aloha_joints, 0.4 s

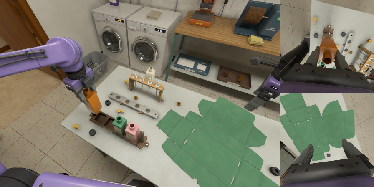R joints 140 73 50 102 65 118 -64, 465 -400 258, 0 0 -100, 77 -64 0, 94. L joints 148 64 43 122 -36 -102 -31, 412 273 238, 0 1 -100, 94 -34 0, 50. Torso joints 800. Base. Camera 124 11 650, 62 8 -78, 13 -99 0
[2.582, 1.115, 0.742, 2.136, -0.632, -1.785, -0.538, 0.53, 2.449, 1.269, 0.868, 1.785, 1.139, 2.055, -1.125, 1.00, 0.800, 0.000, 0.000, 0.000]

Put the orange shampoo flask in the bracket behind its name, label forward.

[2.417, 1.151, 0.701, 2.187, -0.881, -1.595, -0.586, 0.42, 2.449, 1.269, 0.868, 1.784, 1.139, 2.056, -1.126, 1.00, 0.800, 0.000, 0.000, 0.000]
